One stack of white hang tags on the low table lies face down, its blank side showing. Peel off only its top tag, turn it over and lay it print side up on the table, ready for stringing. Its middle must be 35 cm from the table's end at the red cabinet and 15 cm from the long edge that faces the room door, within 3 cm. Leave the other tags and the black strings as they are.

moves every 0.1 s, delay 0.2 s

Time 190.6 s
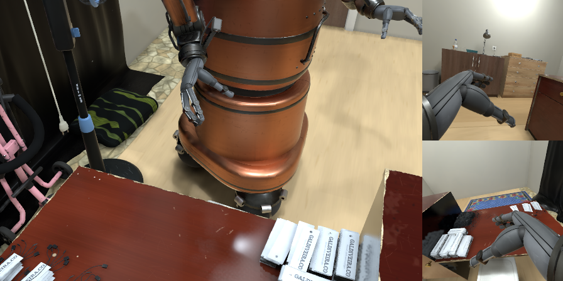C541 R505629427567554449434511426081t513490603i518589604m503590605r489590602e480538439 L639632518501538408406532513081t513510603i518411604m503411605r489410602e637563601

hold
Rm500499500
Ri498500500m500484499r500491501
Ri496500500m500463488r500464495
Ri496500500m501453468r502447473
Ri497500500m502465463r502458456
Rm501485474
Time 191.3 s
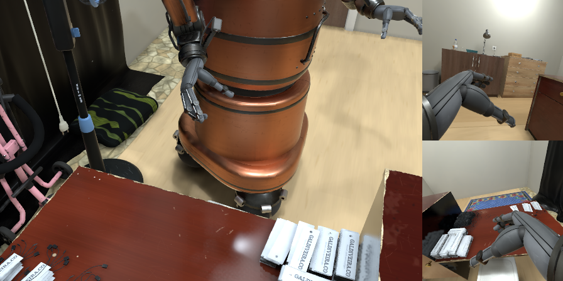C541 R505629427567554449434511426073t513490603i515589604m503561599r489564601e480538439 L639632518501538408406532513081t513510603i518411604m503411605r489410602e637563601

hold
Rm500499495r500499494
Rt500501500i500499500m500500496r500500496
R504502495501500501500t500512501i500489501
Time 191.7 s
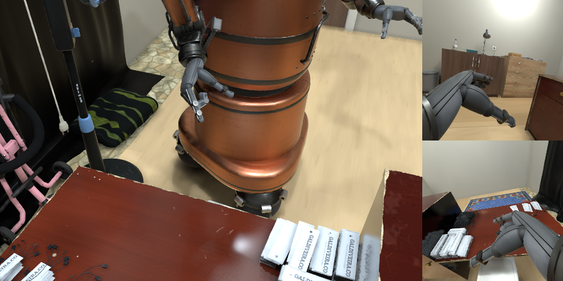C541 R505629427567554449434511426061t513489603i513589604m505537566r491534559e480538439 L639632518501538408406532513081t513510603i518411604m503411605r489410602e637563601

R509504486501499503500t500515501i500485501
R513507478502498505500t500514501i500485501
R515509475502498506500t500512500i500487500
R517511475503498506500t500513500i500488500
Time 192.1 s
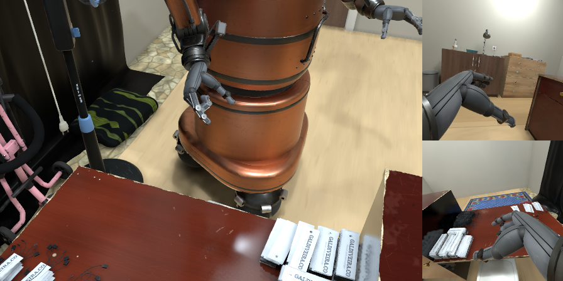C541 R507631423566556450435510425042t513502605i513576605m505537563r491534556e482537437 L639632518500538408406532513081t513510603i518411604m503411605r489410602e637563601

R518512473503497506500t500512500i500488500
R518514471503497507500t500510500i500488500
R518517470503497507500t500509500i500495500
R518519470503497507500t500505500i500495500
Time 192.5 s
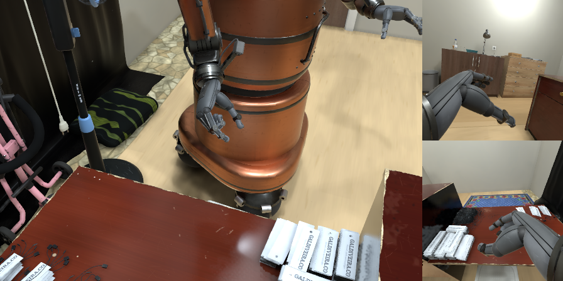C541 R514636411562564455437508423020t513516605i513561605m505537563r491534556e491536432 L639632518500538408406532513081t513510603i518411604m503411605r489410602e637563601

R519521470503497508500t500504500
R519523471504497508500t500504499i500494499r500500499
R518524471504497508500t501517495i502482494m500500498r500500498
R517525471503497508500t500507498i500493498m500500499r500500499
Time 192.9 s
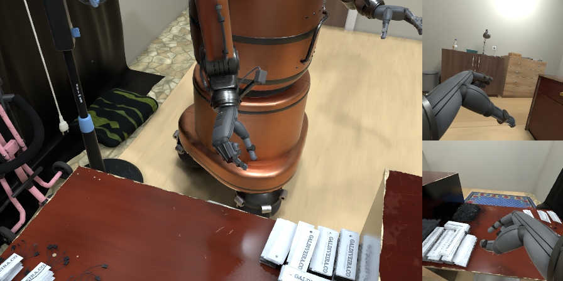C541 R522645398557573461440504420010t513523605i513555606m505537563r491534556e501539427 L639632518500539408406532513081t513510603i518411604m503411605r489410602e637563601

R516526472503497508500t499497501i499505501m501500500
R515528474503497507500t499492502m500500501r500500501
R514528476503497507500i499507502
R513527478503497507500
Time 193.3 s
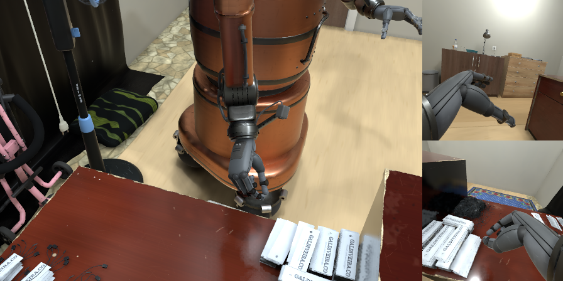C541 R529657386550580468444502417002t513529603i513549604m505537562r491534555e511545424 L639632518500539408406532513081t513510603i518411604m503411605r489410602e637563601

R512526479503497506500
R510524481502498506500
R509523484502498505500
R507516489501498504500
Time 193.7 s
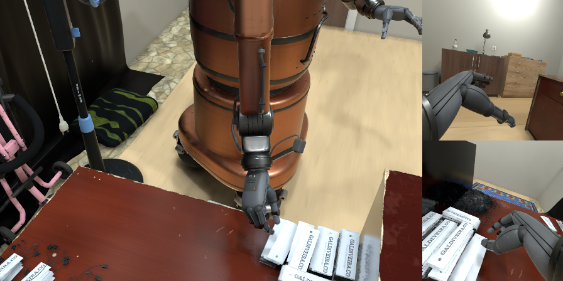C541 R534669376544586474447501415008t512525604i513553605m505537562r491534556e520555423 L639632518500539408406532513081t513510603i518411604m503411605r489410602e637563601

R503507495
hold
hold
R500500501t500499500i499502500
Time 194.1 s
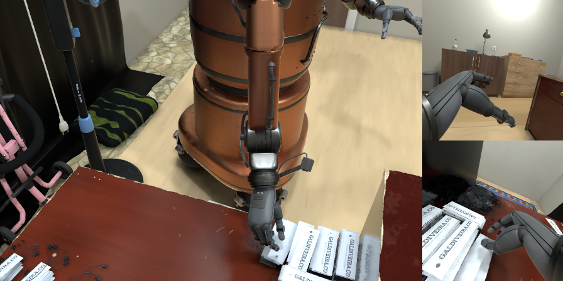C541 R536675373540588476449500414008t512525604i513553605m505537562r491534556e524562424 L639632518500538408406532513081t513510603i518411604m503411605r489410602e637563601

R501504504499500501500t500494500i499506500
R502509507498500501500i500506500
R502510508497500501500
R501510507498500501500
R501507504
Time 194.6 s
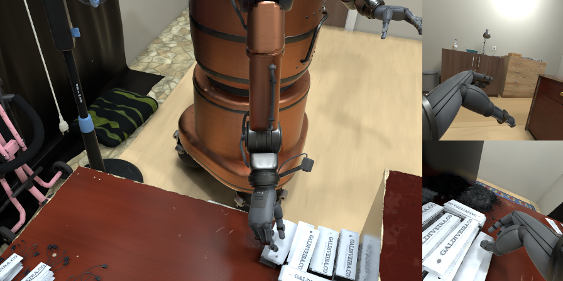C541 R537677374539588475449498414014t512521604i512558605m505537562r491534556e525565424 L639632518500538408406532513081t513510603i518411604m503411605r489410602e637563601

R500504501
R500502500
hold
hold
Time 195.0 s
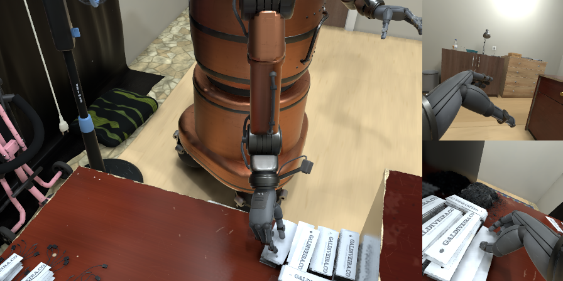C541 R537680376538588473449496414017t512519604i513559605m505537562r491534556e526568425 L639632518500538408406532513081t513510603i518411604m503411605r489410602e637563601

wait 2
R500500500
R500501500
hold
R500501501
R500502500
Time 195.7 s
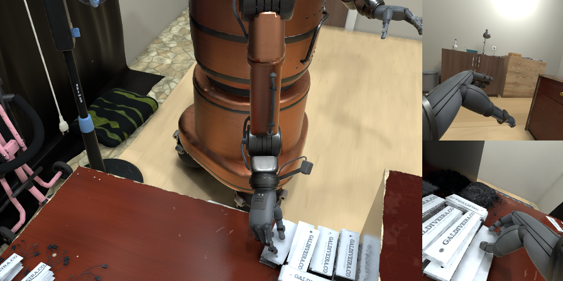C541 R537681376539588473449496414017t512519604i513560605m505537562r491534556e526569425 L639632518500538408406532513081t513510603i518411604m503411605r489410602e637563601

hold
R500501500
R500501500
hold
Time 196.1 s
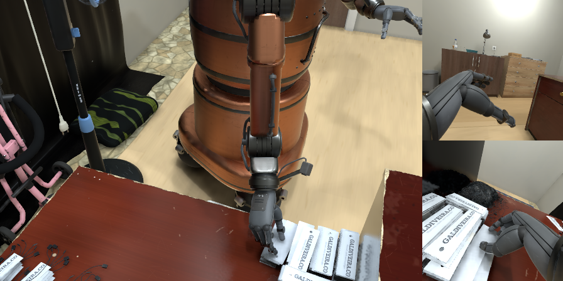C541 R537682376539588473449496414017t512519604i513560605m505537562r491534556e526569425 L639632518500538408406532513081t513510603i518411604m503411605r489410602e637563601

R500501500
hold
R500500500
hold
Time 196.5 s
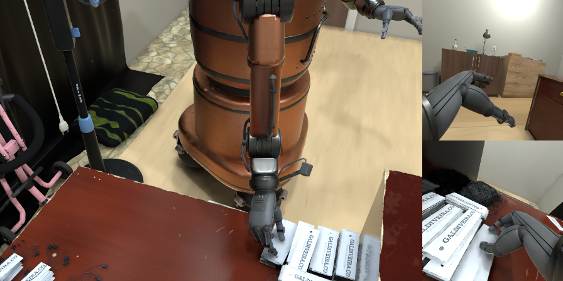C541 R537682376539588473449496414017t512519604i513560605m505537562r491534556e526570425 L639632518500538408406532513081t513510603i518411604m503411605r489410602e637563601

Rt500500501
hold
hold
R500500500
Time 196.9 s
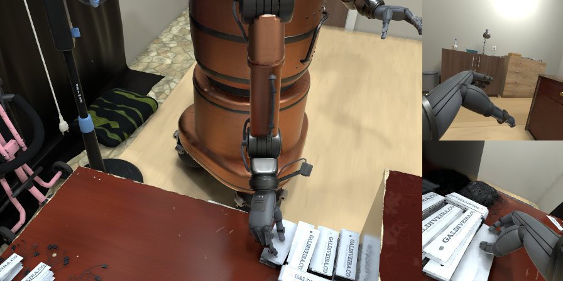C541 R537682376539588473449496414017t513519604i513560605m505537562r491534556e526570425 L639632518500538408406532513081t513510603i518411604m503411605r489410602e637563601

hold
R500500500501500500500
R499500500502500499500
hold
Rt500499499
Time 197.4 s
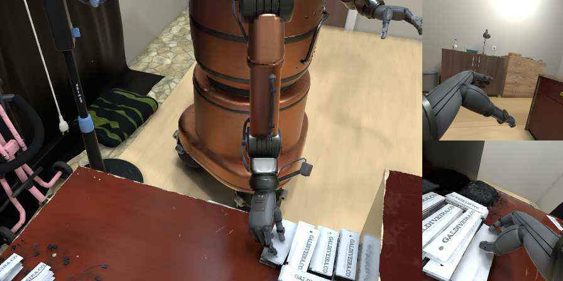C541 R537682376539589474449497414016t513519605i513560605m505537562r491534556e526570425 L639632518500538408406532513081t513510603i518411604m503411605r489410602e637563601

hold
hold
hold
R500500500
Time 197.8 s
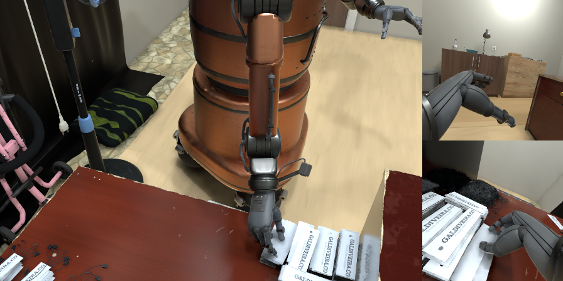C541 R537682376539588475449498414017t513519604i513560605m505537562r491534556e526569425 L639632518500538408406532513081t513510603i518411604m503411605r489410602e637563601

hold
R500501500
hold
R501501501t500501501
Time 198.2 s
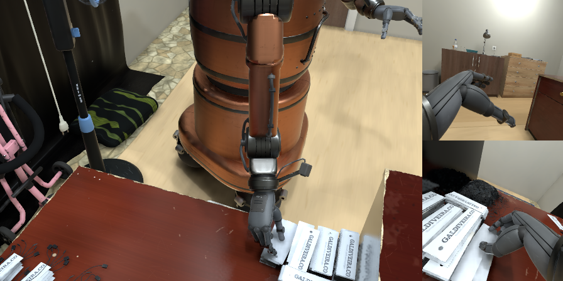C541 R537682376539588475449498414017t513518604i513560605m505537562r491534556e526570425 L639632518500538408406532513081t513510603i518411604m503411605r489410602e637563601

R501501502
R502501503
R502501504t499499500
R502501504
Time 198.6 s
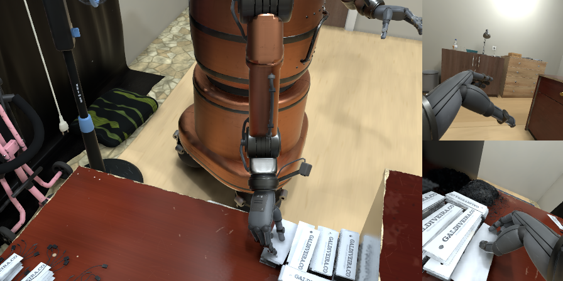C541 R537682376539588475449498414015t513520605i513560605m505537562r491534556e526570425 L639632518500538408406532513081t513510603i518411604m503411605r489410602e637563601

R502501504
R502501504t499497500
Rt498497500
Rt498496501
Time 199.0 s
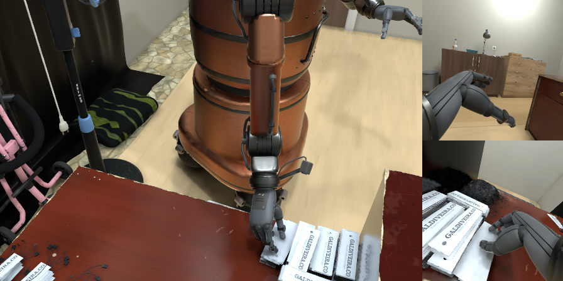C541 R538682378539588475449498414015t514521604i513560605m505537562r491534556e526569425 L639632518500538408406532513081t513510603i518411604m503411605r489410602e637563601

hold
R500501501
Rt498497500
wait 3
R500501501
R500501502t498498500
R501501503t497498500
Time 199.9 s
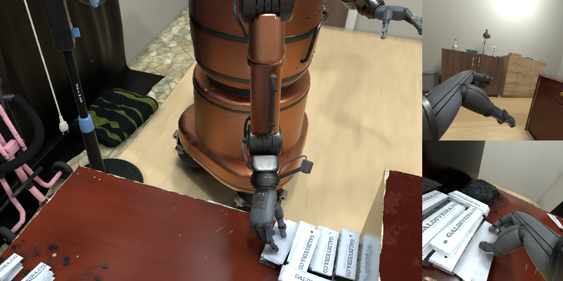C541 R538682378539588475449498414017t513519605i513560605m505537562r491534556e526569425 L639632518500538408406532513081t513510603i518411604m503411605r489410602e637563601

hold
R501501503
hold
R501501503
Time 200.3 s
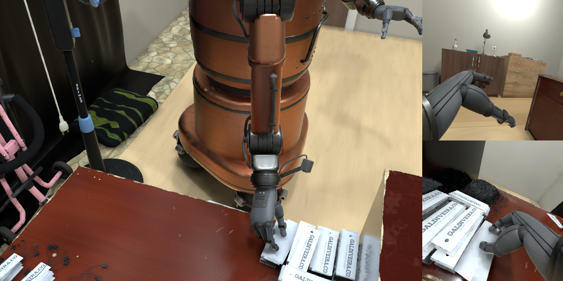C541 R539682379539588475449498414017t512519604i513560605m505537562r491534556e526569425 L639632518500538408406532513081t513510603i518411604m503411605r489410602e637563601

R501501503
R501501503
R501501503
R501501503
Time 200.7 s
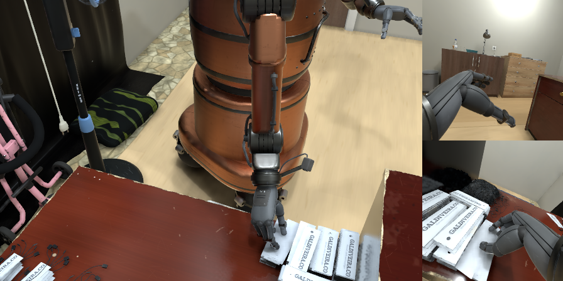C541 R539682380539588475449498414017t512519604i513560605m505537562r491534556e527569425 L639632518500538408406532513081t513510603i518411604m503411605r489410602e637563601

R500501503t499498501
R500501503
R501501503
R501502503
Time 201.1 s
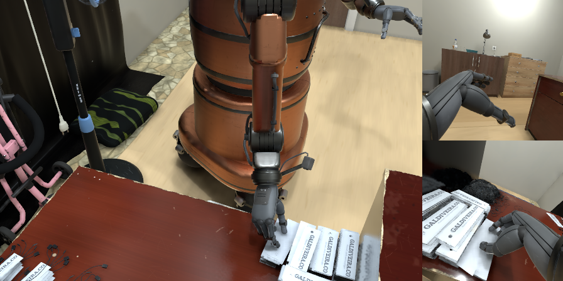C541 R539682381539588475449498414017t512519604i513560605m505537562r491534556e527569425 L639632518500538408406532513081t513510603i518411604m503411605r489410602e637563601

R501502503t500498500
R501502504
hold
R501501503
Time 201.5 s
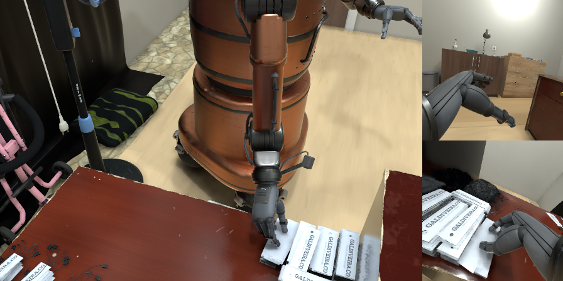C541 R540682381539588475449498414016t513519605i513560605m505537562r491534556e527569425 L639632518500538408406532513081t513510603i518411604m503411605r489410602e637563601

hold
R500501501t498497500
hold
hold
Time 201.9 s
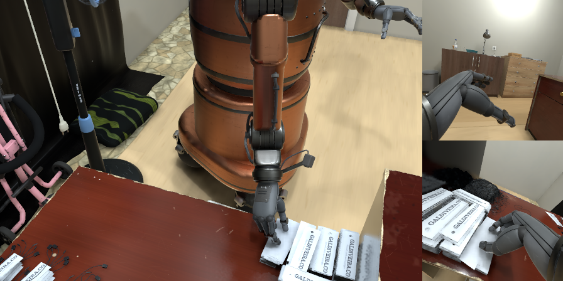C541 R540682382539588475449498414017t513519605i513560605m505537562r491534556e527569425 L639632518500538408406532513081t513510603i518411604m503411605r489410602e637563601

R500500500
R499499499
R496497491499500500500t499499500
R492496483498500501500t499500499
R489498478t500501500
R489500477t501502500
R493502485
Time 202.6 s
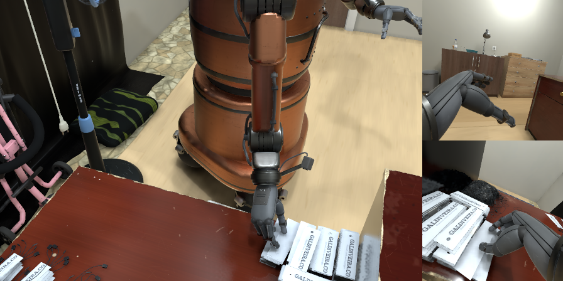C541 R538681379539588474449497414019t512517605i513560605m505537562r491534556e526569425 L639632518500538408406532513081t513510603i518411604m503411605r489410602e637563601

R497502494
R499502499
hold
R500501500
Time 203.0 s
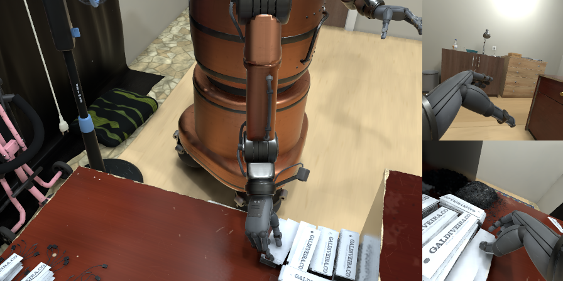C541 R535682372539588474449496414017t513519605i513560605m505537562r491534556e525571426 L639632518500538408406532513081t513510603i518411604m503411605r489410602e637563601

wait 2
R501501501
R501501502
R502501503t499500500
R502501504
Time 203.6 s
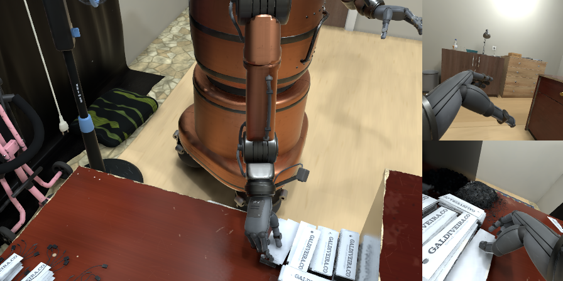C541 R535682372539588473449496414016t513519604i513560605m505537562r491534556e525571426 L639632518500538408406532513081t513510603i518411604m503411605r489410602e637563601

R502501504t498499500
R502501504t498498500
R503501504
R503500504t498497501
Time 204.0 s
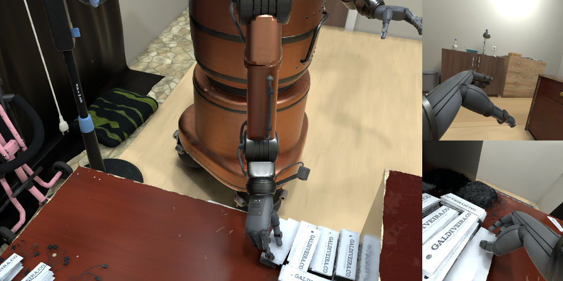C541 R536682373539588473449496414015t513521604i513560605m505537562r491534556e525571426 L639632518500538408406532513081t513510603i518411604m503411605r489410602e637563601

R502500504t498496501
R502501504
R502501504
R502501504t498497500
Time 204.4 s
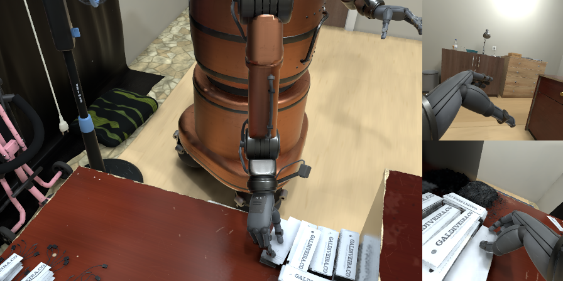C541 R536682375539588473449496414016t513520605i513560605m505537562r491534556e526570425 L639632518500538408406532513081t513510603i518411604m503411605r489410602e637563601

R502501504
R503501504t498496500
R503501504
R502501504
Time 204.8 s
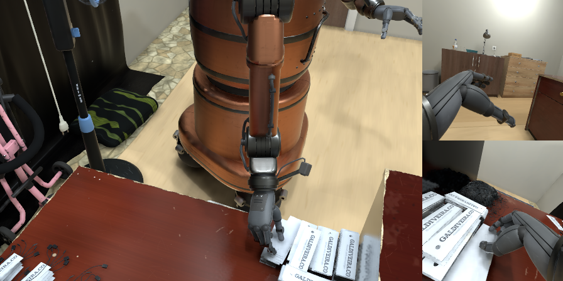C541 R537682376539588473449496414016t513519604i513560605m505537562r491534556e526570425 L639632518500538408406532513081t513510603i518411604m503411605r489410602e637563601

R501501503
R501501502t499498500
hold
hold
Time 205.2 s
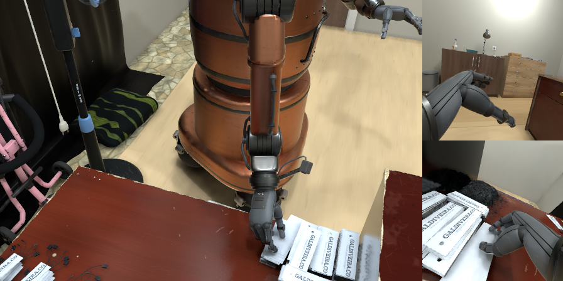C541 R538682378539588473449496414017t512518604i513560605m505537562r491534556e526570425 L639632518500538408406532513081t513510603i518411604m503411605r489410602e637563601

Rt499499501
hold
Rt499500500
Rt499500500
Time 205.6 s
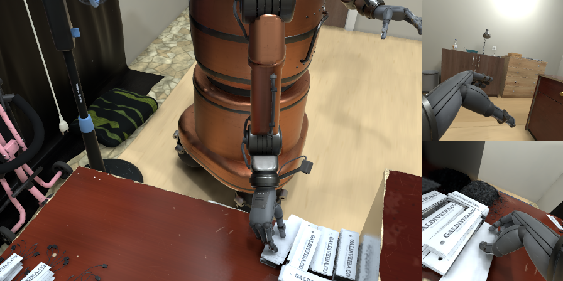C541 R538682378539588473449496414018t513518605i513560605m505537562r491534556e526570425 L639632518500538408406532513081t513510603i518411604m503411605r489410602e637563601

R501501501
R501501502
R502501503
R502501503
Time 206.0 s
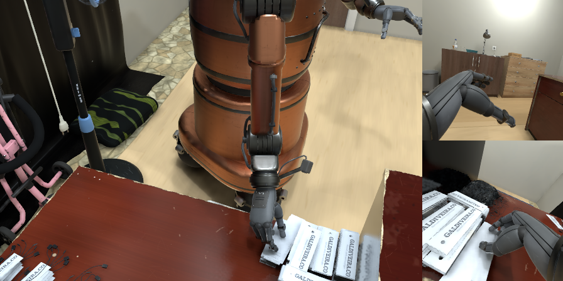C541 R538682378539588474449496414017t513519605i513560605m505537562r491534556e526570425 L639632518500538408406532513081t513510603i518411604m503411605r489410602e637563601

R502501503
R502501504
R502501504
R502501503
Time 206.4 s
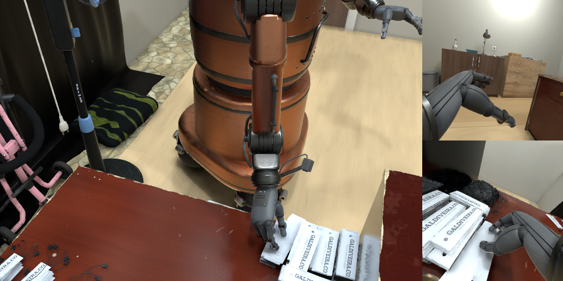C541 R539682379539588473449496414016t513520605i513560605m505537562r491534556e527569425 L639632518500538408406532513081t513510603i518411604m503411605r489410602e637563601

R502501503t499497500
R502501504
R502501504
R502500503t498497500
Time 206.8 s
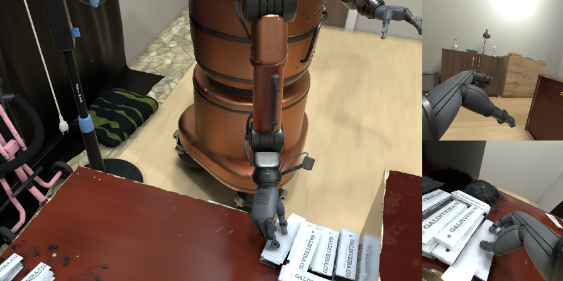C541 R539682381539588473449496414015t513520604i513560605m505537562r491534556e527569425 L639632518500538408406532513081t513510603i518411604m503411605r489410602e637563601

R502500503t498497500
R502500503
hold
hold
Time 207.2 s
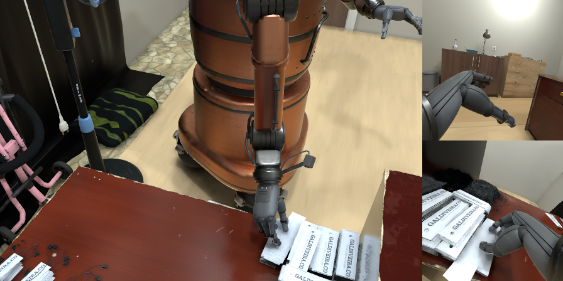C541 R540682382539588473449496414017t512518604i513560605m505537562r491534556e528569425 L639632518500538408406532513081t513510603i518411604m503411605r489410602e637563601

hold
R501496502499502498500
R502492505499505496500
R503491508498510491500t501501501
